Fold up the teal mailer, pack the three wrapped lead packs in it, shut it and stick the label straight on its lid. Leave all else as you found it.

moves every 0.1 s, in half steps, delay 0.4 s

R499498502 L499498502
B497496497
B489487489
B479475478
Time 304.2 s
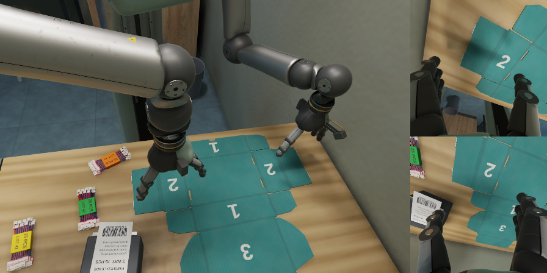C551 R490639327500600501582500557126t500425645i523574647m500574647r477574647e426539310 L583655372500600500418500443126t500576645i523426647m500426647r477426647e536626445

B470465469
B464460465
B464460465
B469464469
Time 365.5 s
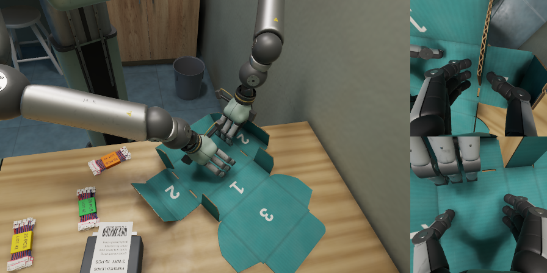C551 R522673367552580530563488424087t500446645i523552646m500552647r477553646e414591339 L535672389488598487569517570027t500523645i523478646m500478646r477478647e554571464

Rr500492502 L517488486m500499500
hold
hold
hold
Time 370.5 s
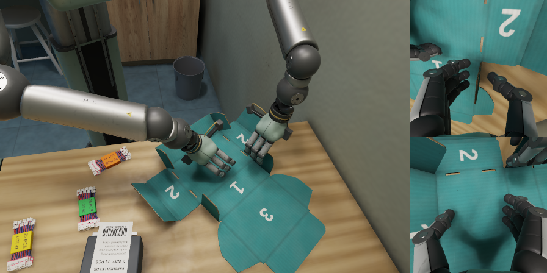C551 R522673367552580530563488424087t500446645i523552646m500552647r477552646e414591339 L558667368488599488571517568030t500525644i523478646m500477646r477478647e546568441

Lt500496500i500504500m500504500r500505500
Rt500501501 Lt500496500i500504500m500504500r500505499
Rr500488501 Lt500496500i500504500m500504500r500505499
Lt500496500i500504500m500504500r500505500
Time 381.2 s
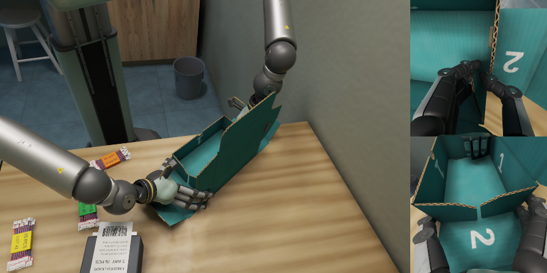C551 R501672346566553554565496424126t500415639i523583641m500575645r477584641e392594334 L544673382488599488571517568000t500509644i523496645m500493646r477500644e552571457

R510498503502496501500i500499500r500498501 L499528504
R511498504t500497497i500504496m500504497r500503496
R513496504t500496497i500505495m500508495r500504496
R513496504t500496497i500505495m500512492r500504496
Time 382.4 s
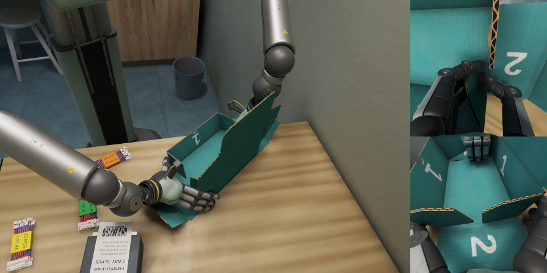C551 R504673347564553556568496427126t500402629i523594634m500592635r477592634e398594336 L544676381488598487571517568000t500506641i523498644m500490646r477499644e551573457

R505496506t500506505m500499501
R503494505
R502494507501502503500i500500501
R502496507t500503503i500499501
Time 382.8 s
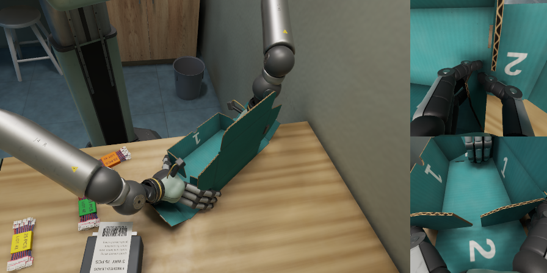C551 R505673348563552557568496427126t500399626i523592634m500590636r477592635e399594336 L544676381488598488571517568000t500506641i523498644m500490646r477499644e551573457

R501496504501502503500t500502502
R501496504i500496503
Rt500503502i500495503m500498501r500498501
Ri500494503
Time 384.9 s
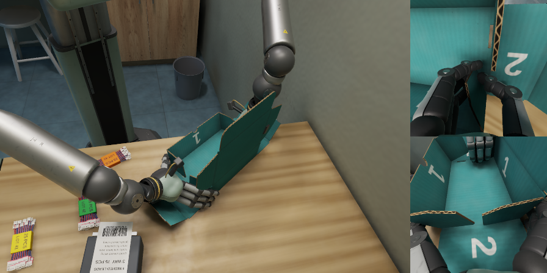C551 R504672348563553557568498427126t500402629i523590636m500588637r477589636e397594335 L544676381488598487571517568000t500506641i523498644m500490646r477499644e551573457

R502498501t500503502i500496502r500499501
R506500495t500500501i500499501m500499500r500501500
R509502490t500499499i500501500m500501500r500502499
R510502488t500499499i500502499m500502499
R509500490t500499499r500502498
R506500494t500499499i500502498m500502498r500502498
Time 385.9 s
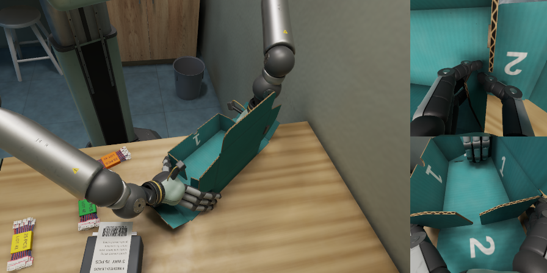C551 R505672346563553557569498427126t500399627i523591635m500589637r477590635e400593336 L544676381488598487571518568000t500506641i523498644m500490646r477499644e551573457

Rt500510507i500494504m500495503r500494503
Rt500513509i500493504m500493504r500492504
Rt500513509i500494503m500494503
Rt500519511i500491504m500491504r500492504 L496524505502502501500
R504502501t500522512i500490505m500490505r500490505
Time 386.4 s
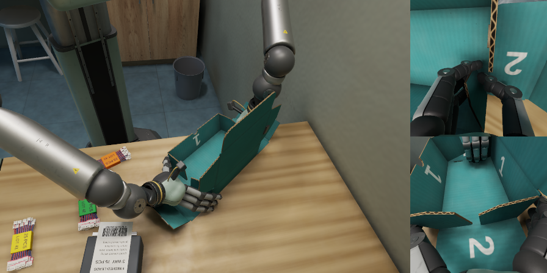C551 R505672346563553557568497427126t500399626i523591635m500591635r477592635e400593336 L544676381488598487571518568000t500506641i523498644m500490646r477499644e551573457

R503502505t500522511i500489505m500490505r500489505
Rt500518509i500488505m500489505r500489505
R499504510t500517508i500488505m500488505r500489505
Ri500488506r500489505
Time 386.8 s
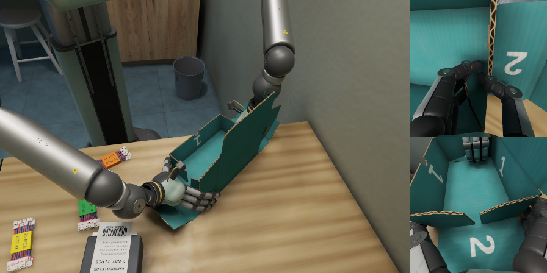C551 R505672346562553557569498427126t500409633i523583639m500582640r477583639e401593336 L544676381488598487571518568000t500506641i523498644m500490646r477499644e551573457

R498504512m500487505
R498504514i500487506r500488505
Rt500517508i500486506m500487506
R500504515
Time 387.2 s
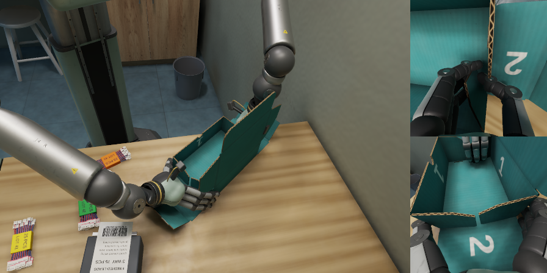C551 R505672346563553557568498427126t500413636i523582640m500581641r477581641e400593335 L544676381488598487571518568000t500506641i523498644m500490646r477499644e551573457

R500504515
R500504515
Rt500516507i500485506m500485505
hold
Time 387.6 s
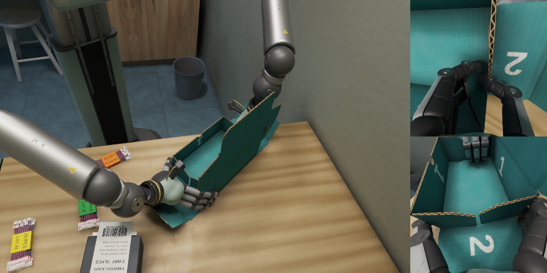C551 R504672346563553557568498426126t500413636i523582640m500581641r477581641e399593335 L544676381488598487571518568000t500506641i523498644m500490646r477499644e551573457

hold
Rt500513507i500486506m500487506r500489505 L498518506t500496499m500505499r500501500
Rt500511506i500487506m500487505 L498510506t500501500m500501500r500501500
Rt500510505i500488505m500488505r500491504 L500504508i500499500m500499500r500499500
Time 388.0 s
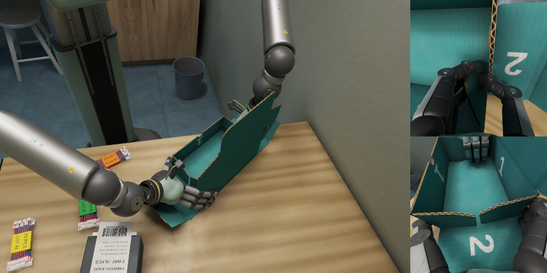C551 R504672346563553556567498426126t500413636i523582641m500581641r477580641e398594335 L544676381488598487571518568000t500506641i523498644m500490646r477499644e551573457

Rt500509505i500489505m500489504 L500498508m500501500r500500499
Ri500490504m500490504r500493503 L500496506m500501500r500499500
Rt500510506i500489505m500489505r500492504 Li500499500m500501500
Lt500504500i500495500m500497499r500496500
Lt500512502i500486501m500492499r500488501
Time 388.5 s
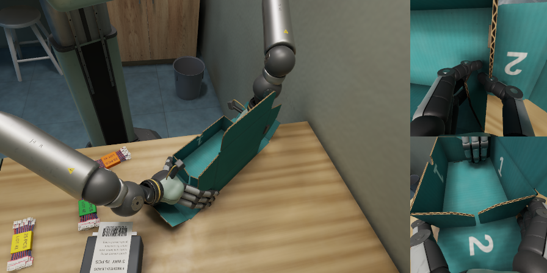C551 R505672347564553556567498426126t500411635i523581641m500580642r477579642e397594335 L544676382488598488571517568001t500507641i523497644m500488646r477499644e552573458

R494506506t500512506i500489505m500489504r500492503 Lt500519503i500481502m500487499r500482502
Lt500515503i500479502
Lt500514503i500490502m500496501r500490502
Li500498501m500501501r500495501
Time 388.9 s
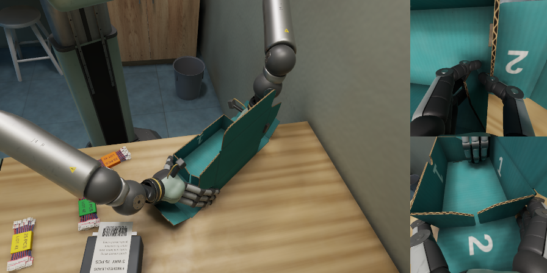C551 R505672347563553556568497426126t500410635i523580642m500579643r477579643e397594335 L544676382488599488571517568005t500509641i523495644m500486646r477496644e552572458

Lt500509502
L502498507t500510503i500503500
L504472514t500510503
L507442523t500510503i500501500
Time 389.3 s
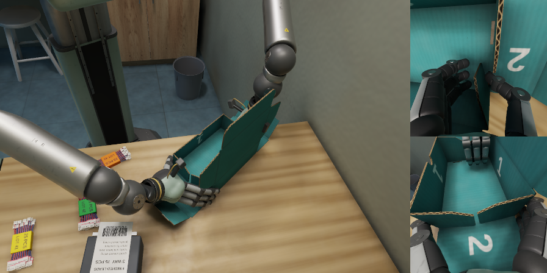C551 R505672347563553556568497426126t500411635i523580642m500579643r477578643e398594335 L544675382488598488571517568027t500521643i523475646m500476647r477479647e552572457

L505424525t500500501e516458528
L501422523498496499500t500495499
L495432517494476494500t500494499
L486448510487456488500
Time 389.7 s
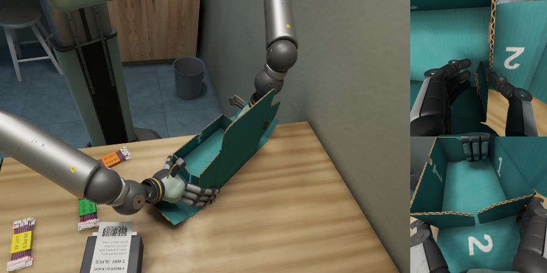C551 R505672347563553557568497427126t500410635i523580642m500578643r477578643e397594335 L545669384488599488571517568034t500529646i523478646m500478647r477478647e554569461

L482452509481446488500
L483452507478444489500
L485450502474444490500
L487452496471444491500e502492526
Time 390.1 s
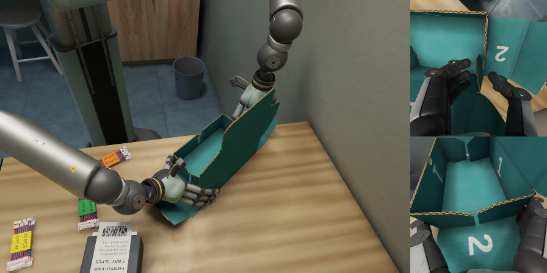C551 R505672347563553557568497427126t500410635i523580642m500578643r477578643e398594335 L544654388495598481559518578030t500525645i523478646m500478647r477478647e557563471

Rt500511506i500488505m500489504 L493454489470446495500
L498456480470448497500
L503462476467450498500
L508466469463452499500
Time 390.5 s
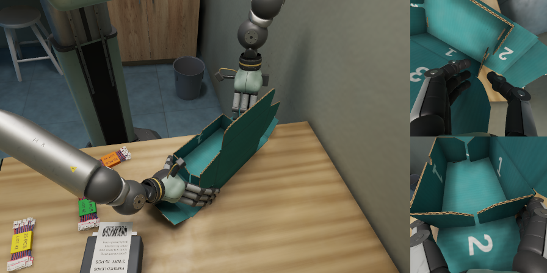C551 R505672347563553557568497427126t500410635i523580642m500578643r477578643e398594335 L542644388514592465525531592029t500525645i523478646m500478647r477478647e558562480

L508470467460454500500
L508472467460456502500
L511470464456456505500
L511474464458460506500r500499500e497518489
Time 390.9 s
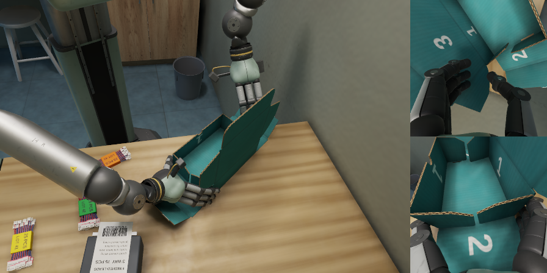C551 R505672347563553557568497427126t500410634i523579643m500578643r477578643e398594335 L543635382532581451491554584029t500524645i523478646m500478647r477478647e558563481

L517488459474476502500r500498500e498510480
L523502453e498506474
L524510449e497506470
L524510451r500496501e497504470
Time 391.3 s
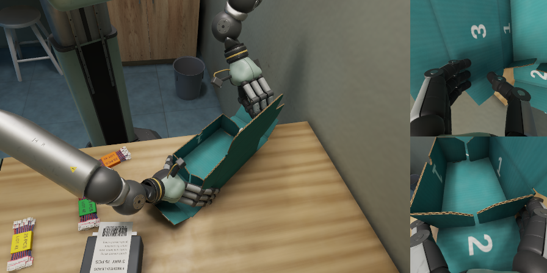C551 R505672347563553556568497427126t500410634i523579643m500578643r477578643e398594335 L546629374546566441465575556029t500524645i523478646m500478647r477480646e557567479

L524510451r500495501e495504469
L522510455e496506472
L513506471r500495501e498504480
Rt500511506m500488504r500494502 Lr500495501e499500491
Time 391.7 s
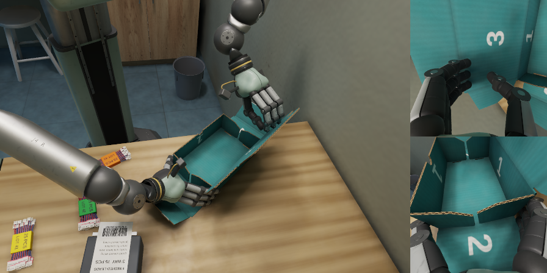C551 R505672347564553556567497426126t500410634i523580642m500578643r477578643e397594335 L552631364549564440463577552029t500524645i523478646m500478647r477481646e556568473

Lr500496502
Lr500496502
L496498505
L488500532
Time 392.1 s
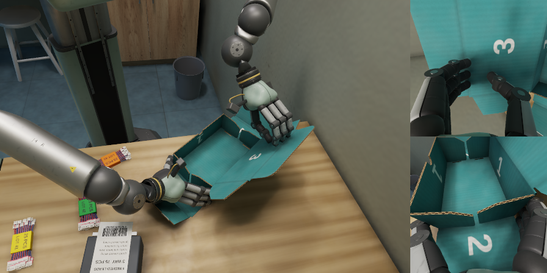C551 R505672347564553556567497426126t500410634i523580642m500578643r477578643e397594335 L555632357549564440463577552029t500524645i523478646m500478647r477478646e555569469

L479500562r500496501
Rt500513507i500488505m500488505r500493503 L475500580r500499500e507494559
R492506504501498503500 L477502581497496503500t500501500i500498501m500498500r500499500e505492560
L482512580487482515500t500503499i500496500m500496500r500496499
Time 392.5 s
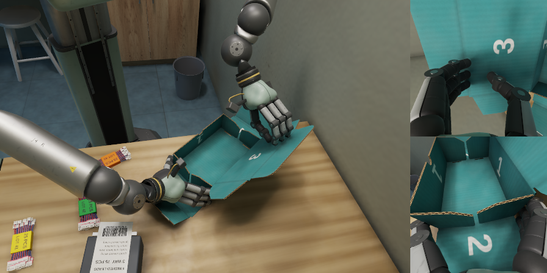C551 R505672347564553556568497426126t500410634i523579643m500578643r477578643e397594335 L554632360549563440463577552029t500524645i523478646m500478647r477475648e556569471

L489522582477466528500r500497499
R494506505 L493524584472458535500r500500499
L494524582470458535500
L494526582470456535500t500501500r500502500
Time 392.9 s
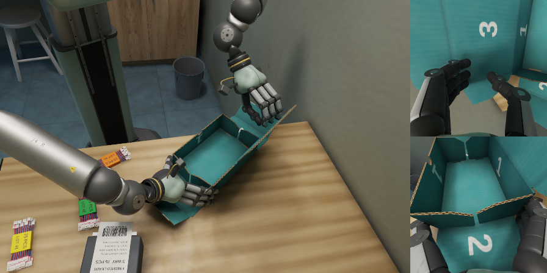C551 R505672347564553557568497427126t500410634i523579643m500578644r477578643e397594335 L550633375549563440460578549030t500525645i523477647m500477647r477474648e557568481

L494530582469456534500
L492532575469458532500
L492536575469458532500e483500547
L489540570467456532500e484510533
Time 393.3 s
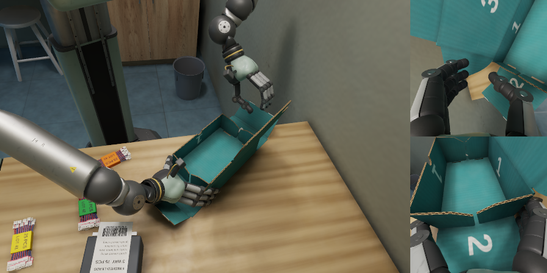C551 R505672347563553557568497427126t500410634i523579643m500578644r477578643e398594335 L548639395551564443427568511036t500527645i523474646m500474647r477473647e554570504

L488544567467456532500
L488550567467456532500
L487552563468456530500
L487550555471460527500
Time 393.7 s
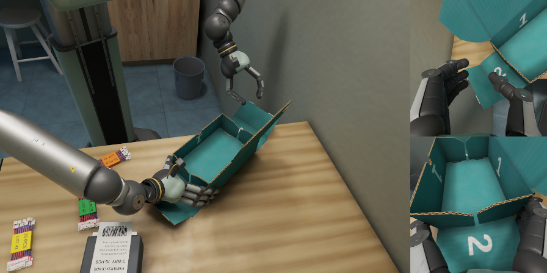C551 R505672347563553557568497427126t500410634i523579643m500578644r477578643e398594335 L547647411553564445415545471036t500527645i523474646m500474647r477474647e550571516

L488542545474466523500
L490532532480474517500
L492522525486482512500
L496510511494490506500
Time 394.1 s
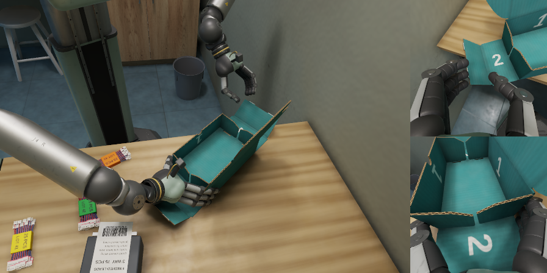C551 R505672347563553557568497427126t500410634i523579643m500578644r477578643e398594335 L545658424555565447421518441036t500527645i523474646m500474647r477474647e547576519

hold
L498498499
hold
hold
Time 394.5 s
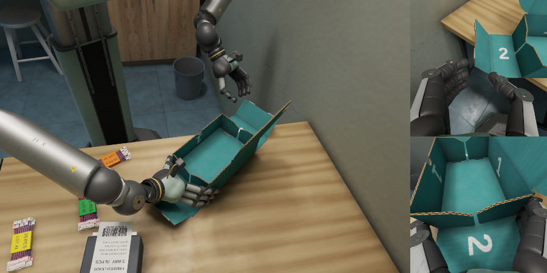C551 R505672347563553557568497427126t500410634i523579643m500578644r477578643e398594335 L543664431556564448431500427036t500527645i523474646m500474647r477474647e545580520

hold
L496498501
L496496501
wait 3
L512510487498498499500
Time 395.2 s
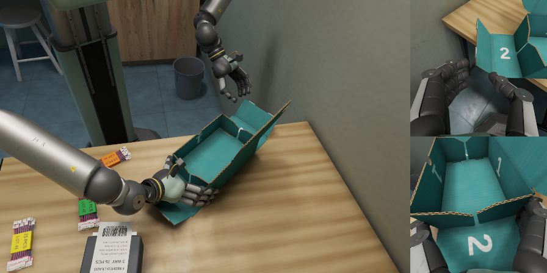C551 R505672347563553557568497427126t500410634i523579643m500578644r477578643e398594335 L543664431556565448432500427036t500527645i523474646m500474647r477474647e545580520

L526522477498496499500
L532526472500496500500e512502474
L529524473
L513514477500498500500
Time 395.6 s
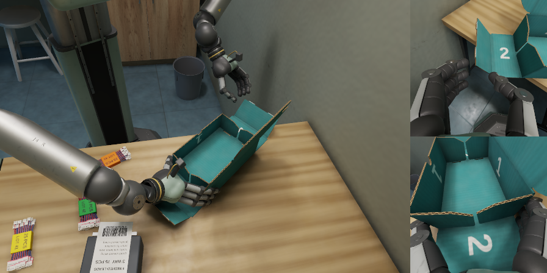C551 R505672347563553557568497427126t500410634i523579643m500578644r477577643e398594335 L544665430556564448432500426036t500527645i523474646m500474647r477474647e545581519

L493504483t500499500i500501500m500502500r500502500
Rt500514508i500489504 L482500484t500496500i500505500m500505500r500505500
L482498484m500505500r500505500
L482498484t500496500i500505500m500505500r500505500
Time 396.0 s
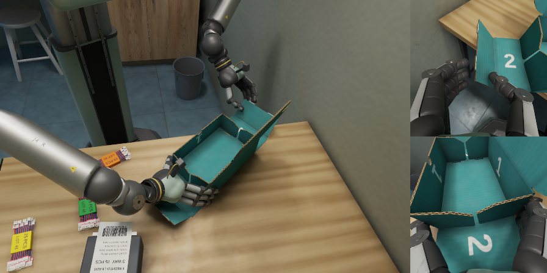C551 R505672347563553557568497427126t500410634i523579643m500577644r477577643e398594335 L550670424558564449434500425036t500527645i523474646m500474647r477474647e547582515

L484498485t500496500i500505500m500505500r500505500
L482498484t500496500i500505500m500505500r500505500
L484498485t500496500i500505500m500505500r500505500
Lt500496501i500505500m500505500r500505500
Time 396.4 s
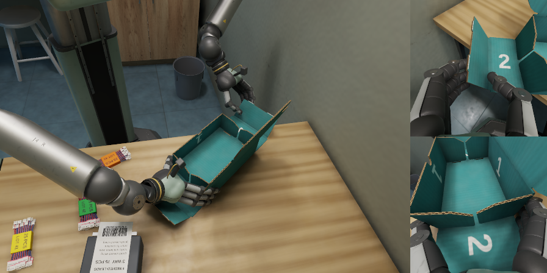C551 R505672347563553557568497427126t500409634i523579643m500577644r477577643e398594335 L547670420558564450434500425027t500524644i523478646m500479647r477479647e546585511

Lt500496501i500499500m500505500r500505500
L498500499t500496500i500498500m500505500r500505500
Lt500495500i500498500m500506500r500505500
L497498501t500494500m500501500r500505500
